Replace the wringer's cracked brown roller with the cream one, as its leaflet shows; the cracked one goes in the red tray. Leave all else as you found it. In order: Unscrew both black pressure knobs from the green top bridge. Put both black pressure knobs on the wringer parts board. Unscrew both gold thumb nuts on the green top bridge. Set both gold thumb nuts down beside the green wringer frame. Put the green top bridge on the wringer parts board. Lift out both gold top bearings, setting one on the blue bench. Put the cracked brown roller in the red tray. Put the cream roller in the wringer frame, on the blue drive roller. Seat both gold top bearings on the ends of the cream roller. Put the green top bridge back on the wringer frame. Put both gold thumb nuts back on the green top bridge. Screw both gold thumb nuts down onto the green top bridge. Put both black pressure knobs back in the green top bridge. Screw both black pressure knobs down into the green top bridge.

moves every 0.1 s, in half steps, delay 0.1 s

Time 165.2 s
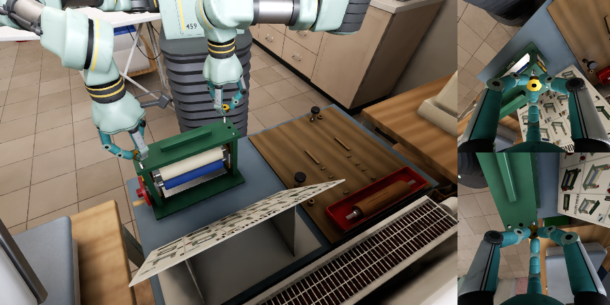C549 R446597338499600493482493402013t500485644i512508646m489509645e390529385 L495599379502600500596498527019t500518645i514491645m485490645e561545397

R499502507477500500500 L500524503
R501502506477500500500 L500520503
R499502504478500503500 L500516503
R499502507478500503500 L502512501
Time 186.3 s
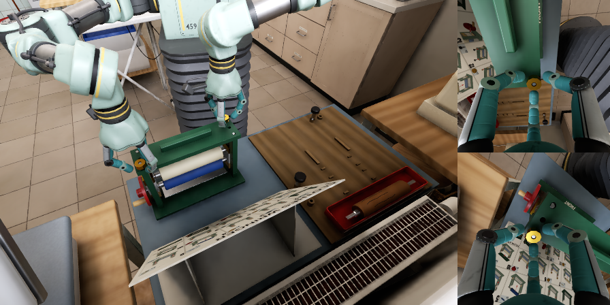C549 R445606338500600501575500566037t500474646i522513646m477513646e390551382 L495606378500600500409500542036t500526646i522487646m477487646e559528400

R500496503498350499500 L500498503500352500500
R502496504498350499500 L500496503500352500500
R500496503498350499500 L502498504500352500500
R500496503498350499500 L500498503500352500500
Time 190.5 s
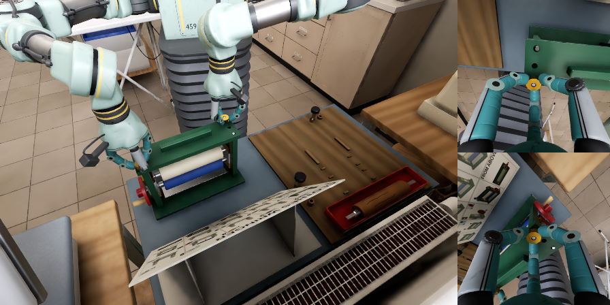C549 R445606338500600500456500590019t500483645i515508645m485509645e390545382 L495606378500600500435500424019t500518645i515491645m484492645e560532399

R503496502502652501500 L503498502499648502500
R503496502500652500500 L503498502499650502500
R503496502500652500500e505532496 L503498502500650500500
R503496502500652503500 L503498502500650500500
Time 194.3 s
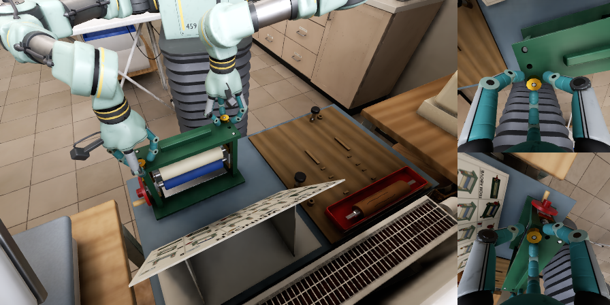C549 R445606338500600501446499584037t500473647i523513646m477513646e390544382 L495606379500600500444500417036t500526646i523487646m477487646e561533399

R502496504498350499500 L502498501500352500500
R502498504498350499500 L503498502500352500500
R500496503498350499500 L500498503500352500500
R500498503500350500500e508492499 L500498503500354500500
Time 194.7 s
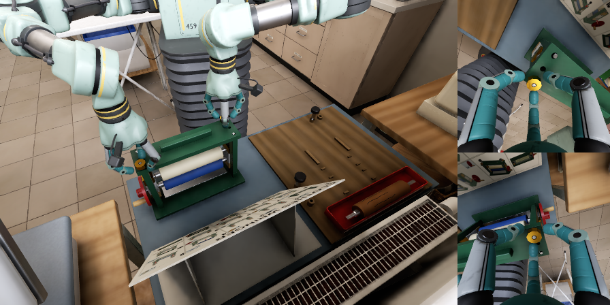C549 R445606338500600500401500512037t500473647i523513646m477513646e391540383 L495606378500600500527500404036t500526646i523487646m477487646e562537398

R500496503501350498500 L500498503501354498500
R502498501501350498500 L500498503500352500500
R502496501500350497500 L500498503500352500500
R500496503498350499500 L500498503500352500500
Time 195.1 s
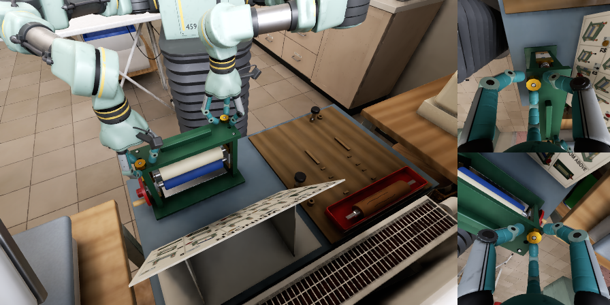C549 R445606338500600501428500431037t500473647i523513646m477513646e392538383 L495606378500600500591500458036t500526646i523487646m477487646e562542398

R500496503498348499500 L500498503500354500500
R500498503498376499500 L500498503500378500500
R500498503500422500500 L502498501500424500500
hold
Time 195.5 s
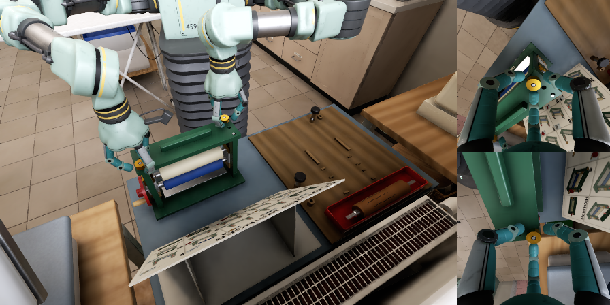C549 R445606338500600500493500400037t500473647i523513646m477513646e392536383 L495606379500600500596500528036t500526646i523487646m477487646e562548397

hold
hold
hold
Rt500504500i497498500m503499500 Lt500497500i497501500m503502500
Rt500512500i490494500m510495500 Lt500489500i490505500m510505500
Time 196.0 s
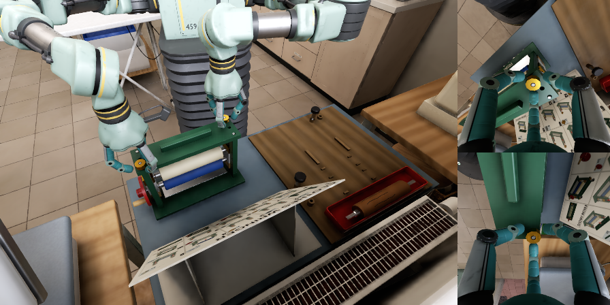C549 R445606338500600500498500400036t500474647i522513646m478513646e392536383 L495606378500600500595500532035t500525646i522487646m478487646e562548397

Rt500504499i496497499m505498499 Lt500497500i496502499m504502499
Rt500502500i499499500m501499500 Lt500499500i499501500m501501500
Rt500502499i499499499m501499499 Lt500499500i499501500m501501500
Rt500508498i492496497m508495497 Lt500492498i491505497m508505497
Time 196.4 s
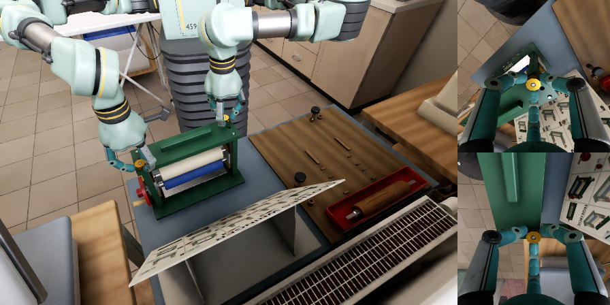C549 R445606338500600500497500400025t500480647i517510646m482511646e392536383 L495606378500600500595500532025t500520646i518490646m482490646e562548397

Rt500509497i490494496m510494496 Lt500487495i484509492m516509492
Rt500509496i491495496m510494495 Lt500487494i483510491m517509491
R502496501500508500500t500510496i489494495m512493494 L500496503500508500500t500490495i486507493m513507493
R502496501500548500500t500511495i487493494m514492493 L500496503500548500500i487507493
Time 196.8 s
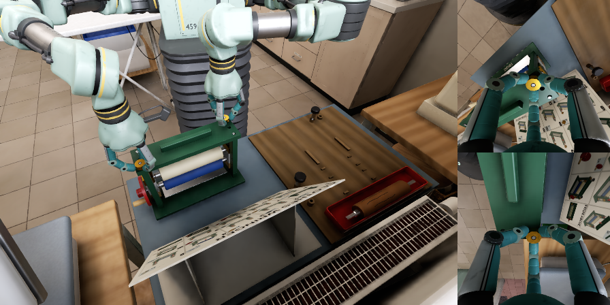C549 R445606338500600501497501400020t500482646i515509645m484509646e392536383 L495606378500600500595500531020t500517646i516491646m485491646e562548397

R503496502500596500500 L500496503500594500500
R503496502499632502500t500512495i487492493m514492493 L500496503500630500500
R502496504499646502500t500514493i485491491m516491491 L500496503500644500500
R500496503499650502500t500515493i483490490m518490490 L500496503499648502500t500489495i485508492m515508492
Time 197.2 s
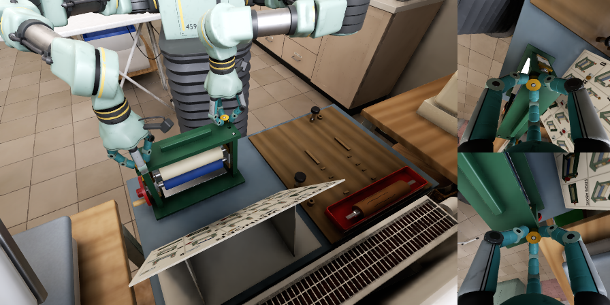C549 R445606338500600500437500422020t500482646i515508646m484509646e392537383 L495606378500600500595500469020t500518646i516491646m484492646e562543398

R500496503500652500500t500516492i482489489m519489489 L500496503499648502500t500487494i484509491m517509491
R500496503500652500500 L502496504500648500500t500486493i482510489m519510489
R500496503502652501500 L502496504500648500500
R500496503502652501500e505528494 L500496503500648500500
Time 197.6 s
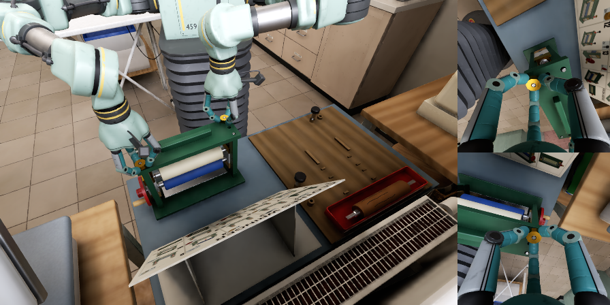C549 R445606338500600500400500500019t500483646i515508646m484509646e391540383 L495606378500600500537500407019t500517646i515491645m484492646e561538398

R502496504502652501500 L500496503500648500500i483510490
R502496504500652503500 L502496504500650500500
R502496504500652503500 L502496504500650500500
R502496504500650503500 L502496504500650500500
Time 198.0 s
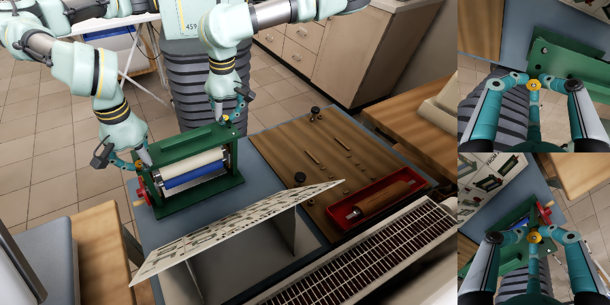C549 R445606338500600501437500578019t500483646i515508646m485509646e390544382 L495606378500600500453500412019t500517646i515492645m484492646e560533399

R502496504499650502500 L502496504500648500500
R502496504499652502500 L502496504499648502500
R502496504500652500500 L502496504499648502500
R502496504502652501500 L502496504500648500500
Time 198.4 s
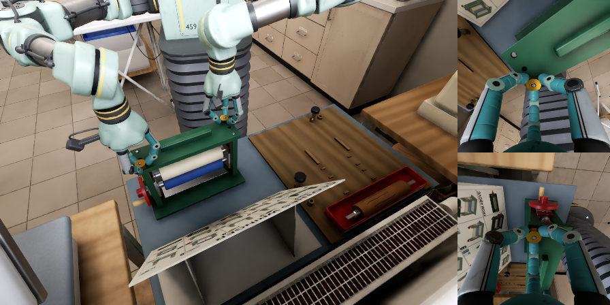C549 R445607338500600500520500598019t500483646i515508646m485509646e390547382 L494607378500600500402500479019t500517646i515492645m484492646e560530399

R502496504502652501500 L503496502500648500500
R502496504502652501500e509534495 L503496502500650500500
R502496504502652501500 L503496502500650500500
R502498504502650501500 L503496502500650500500
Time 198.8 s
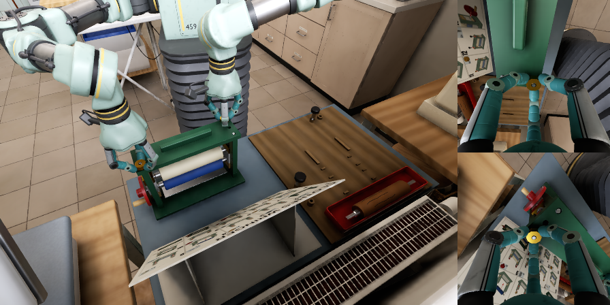C549 R445607338500600500589500546019t500483646i515508646m485509646e390552382 L494607378500600500421500562019t500517646i516492645m485492646e558526400

R502498504500650503500 L503496502499648502500
R502498504500650503500 L503496502499648502500t500487494i485508492m518508491
R502496504499644502500 L503496502499640502500t500485493i483509490m519509489
R503496502500602500500 L503496502500600500500t500487494i485509492m518507491
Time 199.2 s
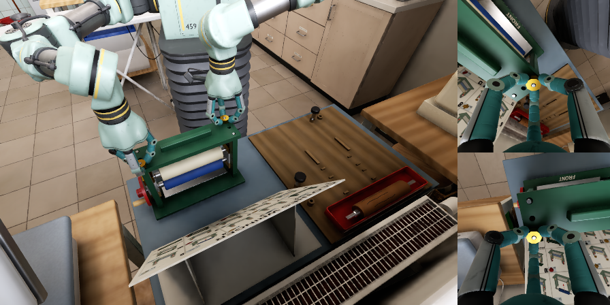C549 R445607338500600500592500461019t500483646i515508646m485509646e391557382 L495607379500600500495500600019t500517646i515490646m484493646e558524400

R503496502500556500500 L502496501500554500500t500485493i484512490m520507489
Rt500513494i484492491m515491492 Lt500489494i488514492m518502491
Rt500515493i482491490m517490491 Lt500487493i487516490m521502490
Ri481490489m518489490 Li486517490m522502489
